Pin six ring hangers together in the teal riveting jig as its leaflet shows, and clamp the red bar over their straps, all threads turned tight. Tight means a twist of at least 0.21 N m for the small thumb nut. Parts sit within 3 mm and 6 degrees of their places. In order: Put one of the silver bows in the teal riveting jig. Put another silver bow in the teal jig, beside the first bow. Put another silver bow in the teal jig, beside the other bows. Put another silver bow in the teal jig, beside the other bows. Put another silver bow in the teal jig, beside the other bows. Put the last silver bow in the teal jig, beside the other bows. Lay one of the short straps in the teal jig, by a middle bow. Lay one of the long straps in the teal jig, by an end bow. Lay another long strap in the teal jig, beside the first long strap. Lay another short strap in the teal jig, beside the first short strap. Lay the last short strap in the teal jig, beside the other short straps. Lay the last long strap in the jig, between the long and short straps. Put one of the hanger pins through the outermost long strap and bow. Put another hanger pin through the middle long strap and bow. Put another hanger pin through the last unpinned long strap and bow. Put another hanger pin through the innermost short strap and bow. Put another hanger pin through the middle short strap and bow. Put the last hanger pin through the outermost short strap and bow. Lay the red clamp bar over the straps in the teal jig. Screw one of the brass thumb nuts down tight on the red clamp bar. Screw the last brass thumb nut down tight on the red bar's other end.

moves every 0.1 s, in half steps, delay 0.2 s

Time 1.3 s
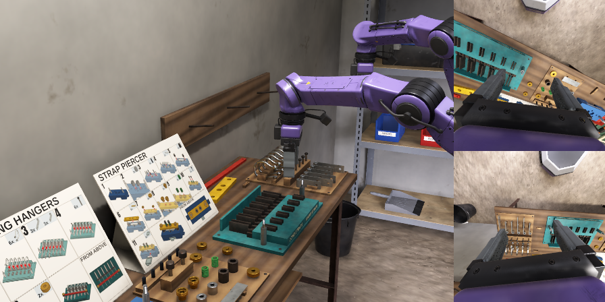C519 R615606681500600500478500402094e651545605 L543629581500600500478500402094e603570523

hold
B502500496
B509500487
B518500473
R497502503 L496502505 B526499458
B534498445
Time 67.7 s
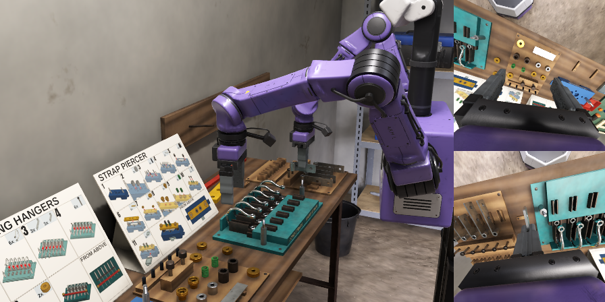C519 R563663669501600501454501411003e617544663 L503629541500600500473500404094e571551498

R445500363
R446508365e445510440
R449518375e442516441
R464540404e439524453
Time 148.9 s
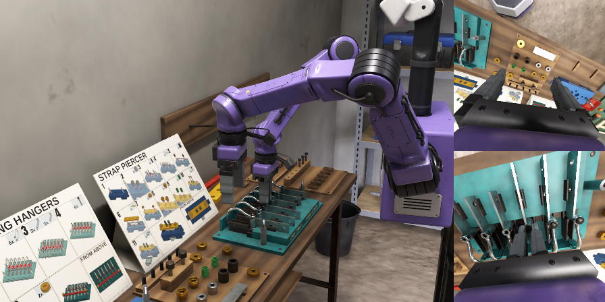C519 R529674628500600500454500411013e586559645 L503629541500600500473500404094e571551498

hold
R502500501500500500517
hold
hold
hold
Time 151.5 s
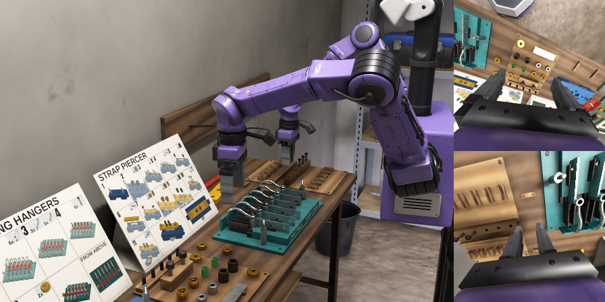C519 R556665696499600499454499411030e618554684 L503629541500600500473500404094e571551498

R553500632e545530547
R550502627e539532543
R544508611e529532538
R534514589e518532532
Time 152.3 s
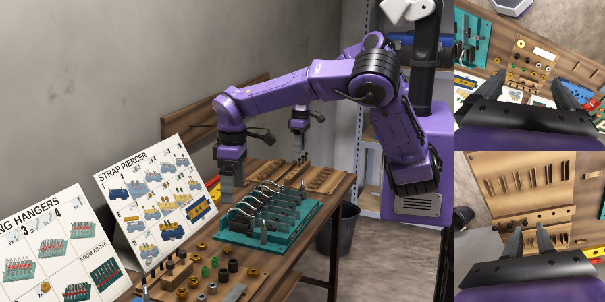C519 R570668733500600499454499411030e629564697 L503629541500600500473500404094e571551498

hold
hold
R500520500
R500538500
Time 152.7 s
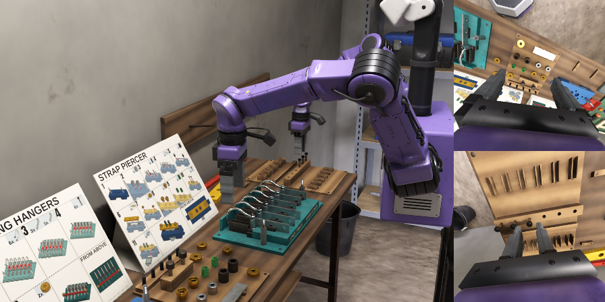C519 R571670733500600500454500411030e628565698 L503629541500600500473500404094e571551498

R500546500
R500538500
R500522500
R501510498
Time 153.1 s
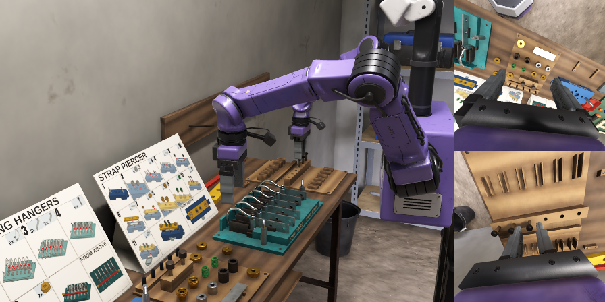C519 R571676734500600500454500411030e626568699 L503629541500600500473500404094e571551498

hold
R501500498500500500479
R500500500
hold
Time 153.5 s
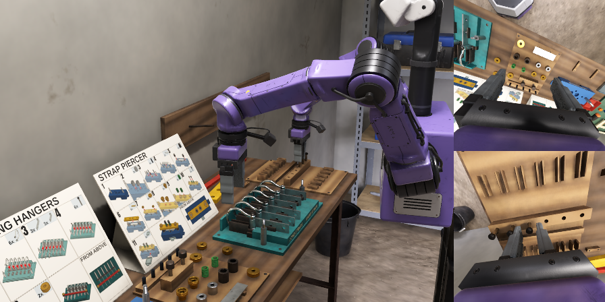C519 R571677733500600500454500411022e625568700 L503629541500600500473500404094e571551498

hold
R500496500
R500478500500500500496
R500452500500500500504
R500424500e527468479
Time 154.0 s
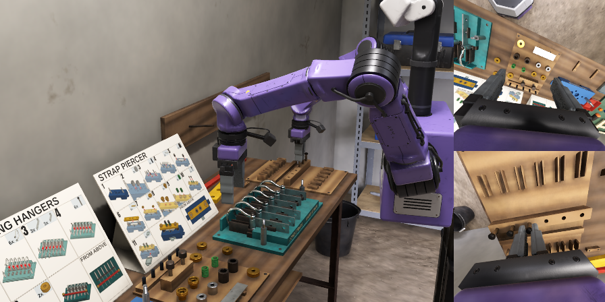C519 R571677733500600500454500411013e625568699 L503629541500600500473500404094e571551498

R499404496e522456467
R495394482e506438445
R487396461e481426422
R473422428e465430413
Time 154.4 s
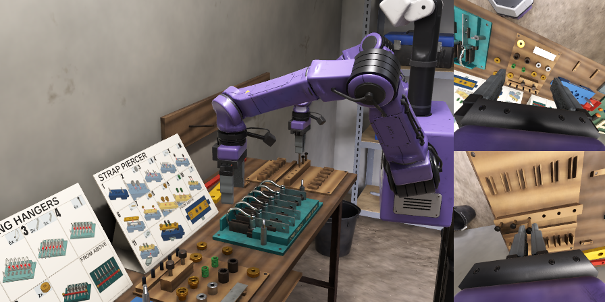C519 R571665733499600500454500411013e629561694 L503629541500600500473500404094e571551498

R461454399
R452482380
R452494373
R452500373
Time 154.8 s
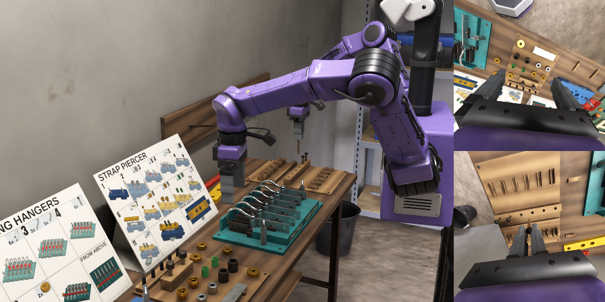C519 R566652721500600501454500411013e624550680 L503629541500600500473500404094e571551498

R452500371
R452502371
R451502369
R450502371e470490447
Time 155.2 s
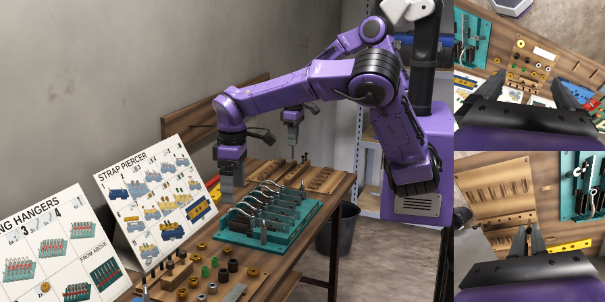C519 R558652700500600500454500411013e618546670 L503629541500600500473500404094e571551498

R452500371e470492447
R452500371e471496456
R452500371e468498453
R450502371e464502452
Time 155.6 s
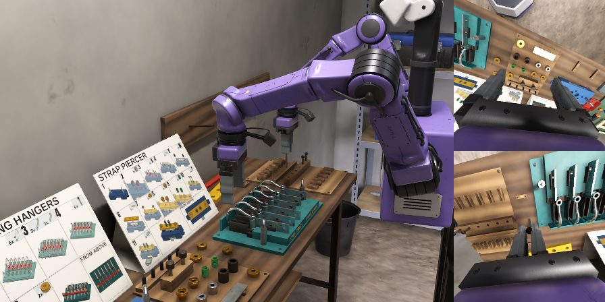C519 R550652679500600501454501411013e613544660 L503629541500600500473500404094e571551498

R450502371e462504445
R450500373e463506443
R455502378
R461514399
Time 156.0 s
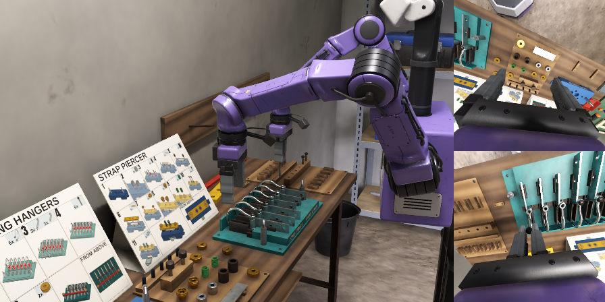C519 R542652658500600501454501411013e606545651 L503629541500600500473500404094e571551498

R471526423
R483532453
R490528476
R496520493
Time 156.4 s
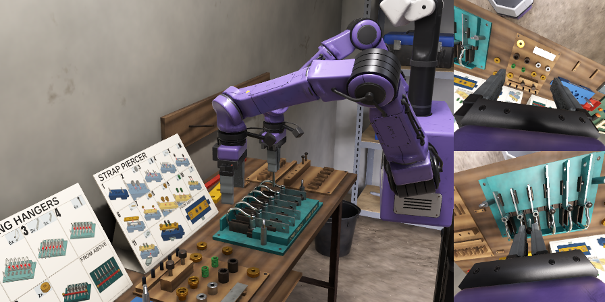C519 R536655641500600500454501411013e600547644 L503629541500600500473500404094e571550498

hold
hold
hold
R501506498
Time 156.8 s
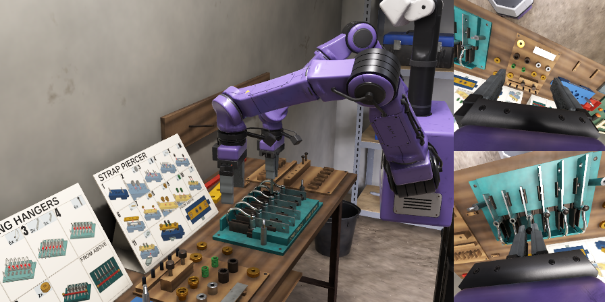C519 R535658639500600500454500411013e599548644 L503629541500600500473500404094e571550498

R501514498
R501518498
R500516500
R500516500
R500516500
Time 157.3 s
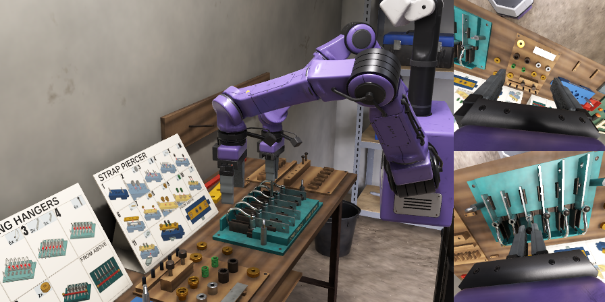C519 R535660639500600500454500411013e597549643 L503629541500600500473500404094e571551498

R500518500
R500520500
R500526500
R500530500
